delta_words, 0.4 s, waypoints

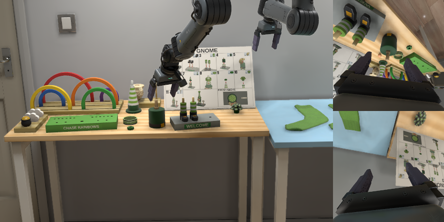R 438 341 2124, -12 95 28, -92 0 -38, 94. L -35 468 1805, -25 87 43, -87 0 -49, 92. Base. Camera 614, -1 29 96, 100 3 0

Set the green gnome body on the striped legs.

L left 24 down 85 away 43 ccw 2 B500500500
